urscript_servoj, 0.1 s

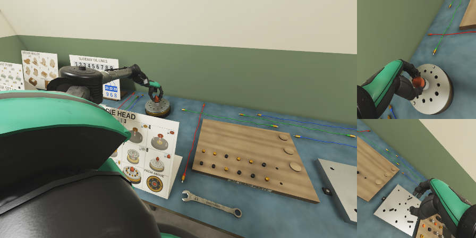R joints 70 47 -40 76 73 -81 -12, 602 -301 307, 1 0 -100, 87 50 1, 31, tips 15 23 124, 24 70 125, 6 70 125, -10 40 66, -21 39 60. L joints 78 71 -97 41 133 -48 -55, 490 654 105, 0 1 -100, -99 13 0, 26, tips 14 -26 124, 23 -66 125, 6 -67 125, -10 -43 55, -22 -42 51. Torso joints 372. Base. Head 43 40. Camera 72 59 558, 54 52 -66, 69 -73 -2
servoj([1.2264, 0.8220, -0.7061, 1.3181, 1.2815, -1.4098, -0.2180]) # right
rq_move(172) # right
set_thumb([0.015, 0.023, 0.124]) # right
set_index([0.024, 0.070, 0.125]) # right
set_middle([0.006, 0.070, 0.125]) # right
set_ring([-0.010, 0.040, 0.066]) # right
set_little([-0.021, 0.039, 0.060]) # right
servoj([1.3632, 1.2458, -1.6959, 0.7156, 2.3167, -0.8351, -0.9619]) # left
rq_move(187) # left
set_thumb([0.014, -0.026, 0.124]) # left
set_index([0.023, -0.066, 0.125]) # left
set_middle([0.006, -0.067, 0.125]) # left
set_ring([-0.010, -0.043, 0.055]) # left
set_little([-0.022, -0.042, 0.051]) # left
set_torso([0.372])
set_base([0.000, 0.000, 0.0000])
set_head([0.7575, 0.7054])

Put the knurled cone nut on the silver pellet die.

servoj([1.2260, 0.8231, -0.7054, 1.3181, 1.2826, -1.4099, -0.2188]) # right
servoj([1.3567, 1.2427, -1.6909, 0.7096, 2.3285, -0.8463, -0.9814]) # left
rq_move(227) # left
set_thumb([0.017, -0.045, 0.119]) # left
set_index([0.022, -0.056, 0.122]) # left
set_middle([0.006, -0.057, 0.122]) # left
set_ring([-0.010, -0.044, 0.055]) # left
set_little([-0.021, -0.042, 0.051]) # left
set_base([0.000, 0.000, -0.0002])
